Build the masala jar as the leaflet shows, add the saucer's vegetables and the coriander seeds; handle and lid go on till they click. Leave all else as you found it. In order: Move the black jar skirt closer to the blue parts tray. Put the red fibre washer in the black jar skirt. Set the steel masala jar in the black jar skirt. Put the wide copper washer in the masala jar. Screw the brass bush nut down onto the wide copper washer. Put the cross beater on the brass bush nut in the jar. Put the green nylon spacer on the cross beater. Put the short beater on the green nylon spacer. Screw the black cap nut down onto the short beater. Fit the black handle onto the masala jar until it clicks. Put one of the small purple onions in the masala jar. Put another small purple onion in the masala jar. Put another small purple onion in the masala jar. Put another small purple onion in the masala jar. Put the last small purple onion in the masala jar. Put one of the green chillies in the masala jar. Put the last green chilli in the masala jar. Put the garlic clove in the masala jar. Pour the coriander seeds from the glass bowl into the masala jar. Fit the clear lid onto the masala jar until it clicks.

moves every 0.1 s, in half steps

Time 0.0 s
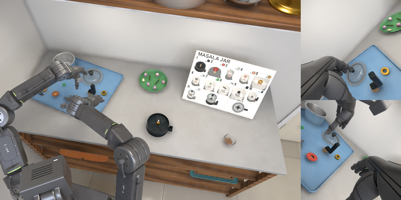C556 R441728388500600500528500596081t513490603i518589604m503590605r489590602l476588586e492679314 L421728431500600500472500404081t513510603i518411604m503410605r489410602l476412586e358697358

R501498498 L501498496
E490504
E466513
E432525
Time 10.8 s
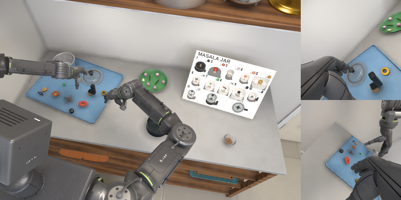C556 R466729395500600500409500542081t513490603i518589604m503590605r489590602l476588586e533681328 L421728431500600500472500404081t513510603i518411604m503410605r489410602l476412586e359644373

hold
hold
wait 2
L498498496 B500500499
L493498494500498500500 B501500498
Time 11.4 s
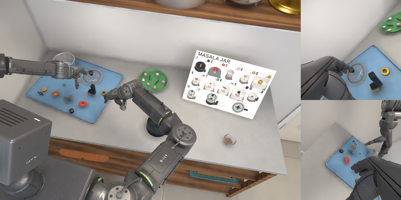C556 R467729394500600500409500542081t513490603i518589604m503590605r489590602l476588586e533681327 L421728431500600500472500404081t513510603i518411604m503410605r489410602l476412586e359644373

L488498492 B502500495
L481498491500496500500 B503500493
L473500488500496500500 B503500491
L467500487500494500500 B504500489
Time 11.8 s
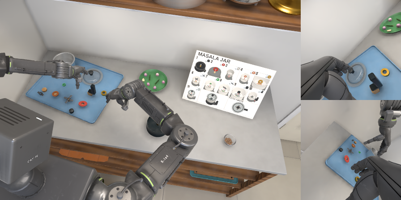C556 R469729395500600500410500544081t513490603i518589604m503590605r489590602l476588586e535681326 L422728431500600500472500404081t513510603i518411604m503410605r489410602l476412586e359644375

L459498484500494500500 B504500487
L454498482500492500500 B505500485
L450498480500492500500 B506499484
L446498478501490502500 B507499482
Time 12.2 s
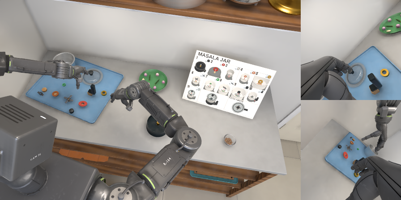C556 R475729395500600500412500548081t513490603i518589604m503590605r489590602l476588586e538681324 L422728431500600500471500404081t513510603i518411604m503410605r489410602l476412586e358645377

L440500477501490502500e452498478 B507500481
L436498474500490500500 B507500479
L430498473500488500500 B507500478
L426498472500488500500 B508500477
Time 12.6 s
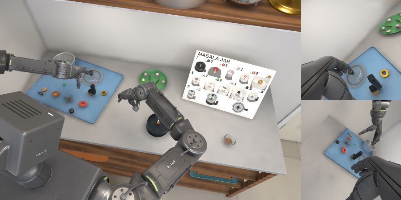C556 R484729395500600500415500553081t513490603i518589604m503590605r489590602l476588586e542681320 L423728431500600500471500404081t513510603i518411604m503410605r489410602l476412586e356645381

L424500471498488501500 B508499477
L424500472498488501500 B509499476
L424500471498488501500 B509500476
L424498470500486500500e432512457 B509500475
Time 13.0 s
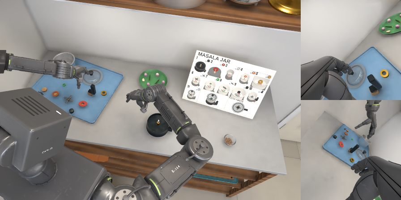C556 R492729394500600500419500558081t513490603i518589604m503590605r489590602l476588586e546681315 L423728431500600500471500404081t513510603i518411604m503410605r489410602l476412586e354647383

L420500471500486500500 B508499475
L420498469500486500500 B508499476
L423498468498486501500 B508500476
L425498470498488501500 B509500477
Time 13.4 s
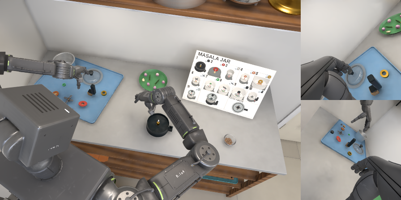C556 R503729392500600500424500565081t513490603i518589604m503590605r489590602l476588586e550681310 L423728431500600500471500404081t513510603i518411604m503410605r489410602l476412586e351651384

L427500472500488500500 B508500478
L430500473501488502500 B508499479
L432500474501490502500 B507499479
L438498473499490501500 B507500481
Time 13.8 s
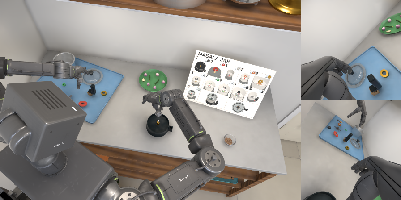C556 R511729391500600500427500569081t513490603i518589604m503590605r489590602l476588586e554681305 L423728431500600500471500404081t513510603i518411604m503410605r489410602l476412586e348659383

L443498477499490501500 B506500482
L445500481500490500500 B506500484
L452500483500492500500 B505500486
L457498483500494500500 B504500488
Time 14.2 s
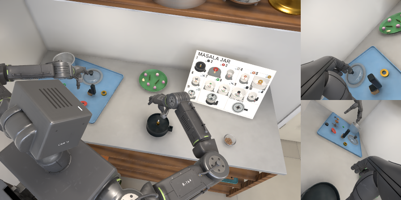C556 R519729389500600500431500573081t513490603i518589604m503590605r489590602l476588586e556681302 L422728431500600500471500404081t513510603i518411604m503410605r489410602l476412586e347667380

L464498485500494500500e474534458 B503500490
L470498485e482528466 B503500492
L477498489500496500500e488522475 B502500494
L483500492 B502500496
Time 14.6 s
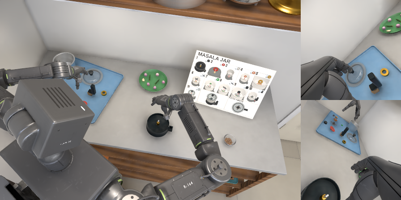C556 R522729387500600500433500575081t513490603i518589604m503590605r489590602l476588586e557681300 L421728431500600500471500404081t513510603i518411604m503410605r489410602l476412586e346672377

hold
hold
hold
hold
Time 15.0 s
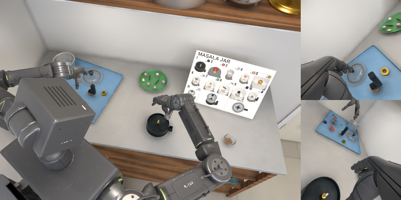C556 R522729387500600500434500575081t513490603i518589604m503590605r489590602l476588586e557681300 L421728431500600500472500404081t513510603i518411604m503410605r489410602l476412586e346673376

hold
hold
E501501
E514512
E540533
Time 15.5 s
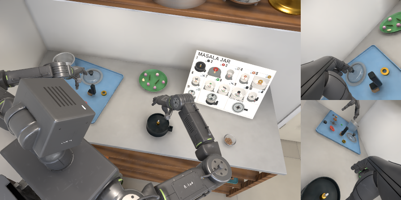C556 R522729387500600500434500575081t513490603i518589604m503590605r489590602l476588586e557681300 L421728430500600500472500404081t513510603i518411604m503410605r489410602l476412586e346673376

E568555
E583567
E576562
E550541
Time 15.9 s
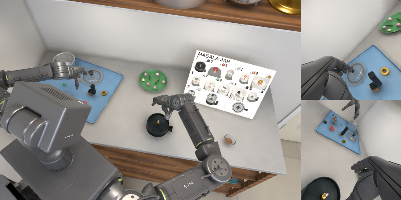C556 R522729387500600500434500575081t513490603i518589604m503590605r489590602l476588586e557681300 L421728430500600500472500404081t513510603i518411604m503410605r489410602l476412586e346673376

hold
hold
hold
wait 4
Rr500498500
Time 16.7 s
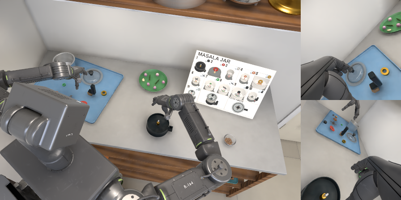C556 R522729387500600500434500575081t513490603i518589604m503590605r489590602l476588586e557681300 L421728430500600500472500404081t513510603i518411604m503410605r489410602l476412586e346673376

Ri501500500m501500500r500479500l501492504
Ri502500500r501453487l503466504
Rm502500500r502449465l506447487
Rr502466457l505455465
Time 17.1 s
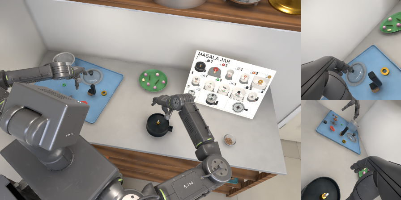C556 R522729387500600500434500575081t513490603i519589604m505590605r491539581l481544584e557681300 L421728430500600500472500404081t513510603i518411604m503410605r489410602l476412586e346673376

Rr501489468l503477463
Rr501498485l500497477
Rl500501491
Rt500503501i500494501m500497500r500499497l500500496
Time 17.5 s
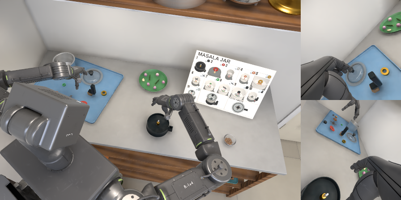C556 R522729387500600500434500575081t513489603i520589604m505590605r492534558l482533553e557681300 L421728430500600500472500404081t513510603i518411604m503410605r489410602l476412586e346673376

R500504496t500509501i500488501m500491500r500500498
R498516496t500511501i500486501m500488500
R498552496t500511500i500488500m500488500
R498586496500498500500t500511500i500489500m500488500
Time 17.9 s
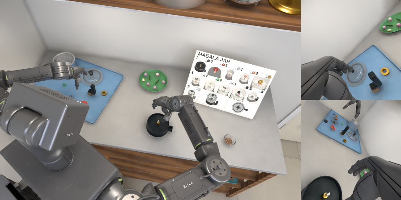C556 R522733387500600500433500575061t513502604i520573605m505577605r492534556l482532551e557682300 L421728430500600500472500404081t513510603i518411604m503410605r489410602l476412586e346673376

R498600496t500512500i500495500m500488500
R500592496t500507500i500496500m500495500
R500560496t500505500i500497500m500495500
Rt500501500i500499500m500499500
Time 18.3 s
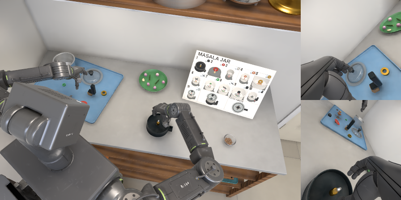C556 R522746387500600499433501574046t513510605i520568605m505569605r492534556l482532551e554690300 L421728431500600500472500404081t513510603i518411604m503410605r489410602l476412586e346673376

Rt501514498i500493499m500492498r500500498l500501498
Rt500502500i500499500m500498500r499500500l500500499
Rt500512498i500493499m500494499r500500499
Rt499495501i500502500m500502501r500500501
R499504498t499501500i500497500m500498500
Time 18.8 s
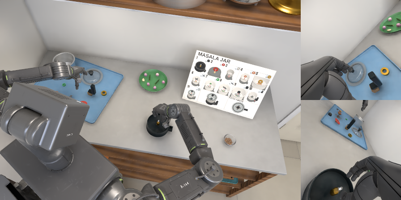C556 R522747387500600500433500574033t513518604i520563605m505563605r492533555l482532550e554690300 L421728430500600500472500404081t513510603i518411604m503410605r489410602l476412586e346673376

R501524497t500501501i500497501m500496501
R501544497t500504500
R500558496t500504500i500495500m500495500
R501558497t500504500i500494500m500495500e483524506
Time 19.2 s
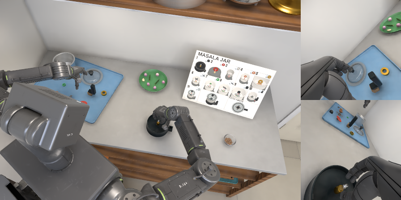C556 R522753387500600499433500574026t513520604i520559606m505559605r492534555l482532550e552693300 L421728430500600500472500404081t513510603i518411604m503410605r489410602l476412586e346673376

R500550496t500504500i500494500m500495500e485518507
R501536497t500504500i500494500m500495500
Rt500504500i500494500m500495500
R499510498t500504500i500494500m500495500
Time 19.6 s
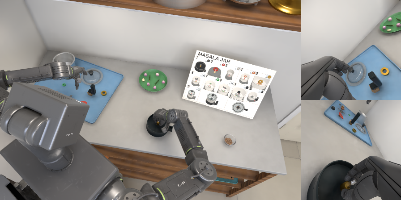C556 R522760387500600500433500574014t513525604i520551606m505552605r492534555l482532550e550695301 L421728430500600500472500404081t513510603i518411604m503410605r489410602l476412586e346673376

Rt500504500i500494500m500495500
Rt500499500i500499499m500495500
Rt500499500m500494500
Rt500504499i500495499m500499499
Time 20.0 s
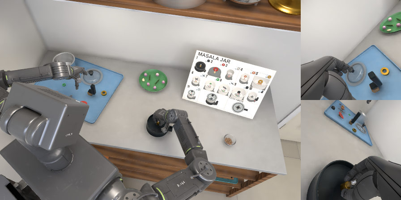C556 R522760387500600500433500574012t513525605i520550605m505548606r492534555l482532550e550696301 L421728430500600500472500404081t513510603i518411604m503410605r489410602l476412586e346673376

Rt501510498i499492499m500498498r500500499l501501499
R500498496t501511497i499492498m500497497r500500497l501501498
hold
Rl500500498
Rr500500498l500500498
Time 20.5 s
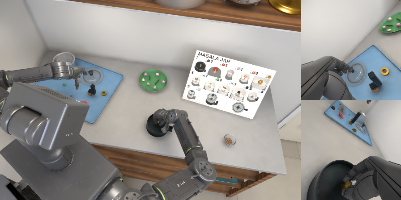C556 R522760387500600500433500574009t513527604i521548606m506548605r492534553l482533548e550696301 L421728430500600500472500404081t513510603i518411604m503410605r489410602l476412586e346673376

Ri498493498r500500498
R501494497
R501482497r500500498l500501498
R495470503503502501500
R477466522503512501500
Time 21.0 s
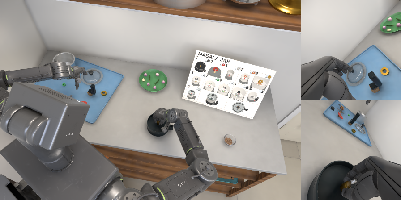C556 R522758387500600500433500575009t512527604i520549606m506548605r492533550l482534545e550695301 L421728430500600500472500404081t513510603i518411604m503410605r489410602l476412586e346673376

R455472545500522500500i498492497m499497499r500501498l500501498
R431480571500536500500
R413488588500544500500t502511497i498491497m500496499
R404494597500550500500t502512497r500501499
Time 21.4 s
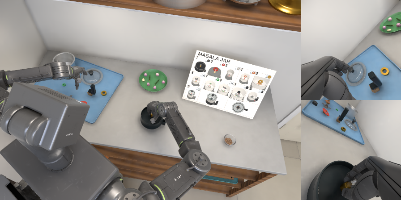C556 R512755399500600499448501586009t512526604i520548606m505548605r492534548l482535543e546694309 L421728431500600500472500404081t513510603i518411604m503410605r489410602l476412586e346673376

R399494601502552499500t503513496m500496498e414500595
R398494604502554499500i498491496e398500593
R400494603502552499500i498490496r499501499e382498594
R404496597502550499500e370496586
